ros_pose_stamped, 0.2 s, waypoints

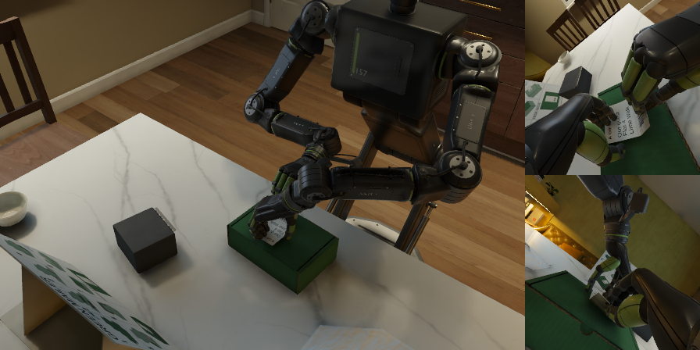R 459 -13 858, 68 4 -73, 73 5 68, 0, tips 15 43 123, 20 54 124, 4 51 125, -12 49 120, -28 52 109. L 530 3 842, -2 7 -100, -19 98 7, 41, tips 15 -18 124, 21 -75 125, 4 -74 125, -12 -75 122, -27 -77 109. Base. Camera 1212 498 1713, -61 -48 -64, -62 78 1
right_pose: {position: {x: 0.4591, y: -0.0131, z: 0.8585}, orientation: {x: 0.636, y: 0.678, z: 0.269, w: 0.252}}
right_gripper: {position: 0.0000}
right_thumb: {thumb_x: 0.0154, thumb_y: 0.0428, thumb_z: 0.1234}
right_index: {index_x: 0.0202, index_y: 0.0544, index_z: 0.1239}
right_middle: {middle_x: 0.0044, middle_y: 0.0514, middle_z: 0.1248}
right_ring: {ring_x: -0.0119, ring_y: 0.0487, ring_z: 0.1204}
right_little: {little_x: -0.0279, little_y: 0.0522, little_z: 0.1092}
left_pose: {position: {x: 0.5300, y: 0.0026, z: 0.8422}, orientation: {x: 0.098, y: -0.995, z: -0.034, w: 0.005}}
left_gripper: {position: 0.0410}
left_thumb: {thumb_x: 0.0147, thumb_y: -0.0181, thumb_z: 0.1245}
left_index: {index_x: 0.0210, index_y: -0.0747, index_z: 0.1255}
left_middle: {middle_x: 0.0039, middle_y: -0.0736, middle_z: 0.1248}
left_ring: {ring_x: -0.0121, ring_y: -0.0754, ring_z: 0.1218}
left_little: {little_x: -0.0272, little_y: -0.0773, little_z: 0.1094}
base: {forward: 0.0000, left: 0.0000, turn_left: 0.000}

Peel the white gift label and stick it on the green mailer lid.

right_pose: {position: {x: 0.4595, y: -0.0132, z: 0.8584}, orientation: {x: 0.637, y: 0.677, z: 0.269, w: 0.251}}
right_thumb: {thumb_x: 0.0154, thumb_y: 0.0573, thumb_z: 0.1173}
right_index: {index_x: 0.0204, index_y: 0.0465, index_z: 0.1211}
right_middle: {middle_x: 0.0047, middle_y: 0.0443, middle_z: 0.1215}
right_ring: {ring_x: -0.0116, ring_y: 0.0471, ring_z: 0.1196}
right_little: {little_x: -0.0278, little_y: 0.0522, little_z: 0.1092}
left_pose: {position: {x: 0.5295, y: 0.0043, z: 0.8366}, orientation: {x: 0.098, y: -0.994, z: -0.039, w: 0.007}}
left_gripper: {position: 0.0425}
left_thumb: {thumb_x: 0.0152, thumb_y: -0.0184, thumb_z: 0.1238}
left_index: {index_x: 0.0211, index_y: -0.0755, index_z: 0.1251}
left_middle: {middle_x: 0.0039, middle_y: -0.0766, middle_z: 0.1258}
left_ring: {ring_x: -0.0121, ring_y: -0.0755, ring_z: 0.1218}
left_little: {little_x: -0.0273, little_y: -0.0766, little_z: 0.1094}
base: {forward: -0.0001, left: 0.0000, turn_left: 0.000}
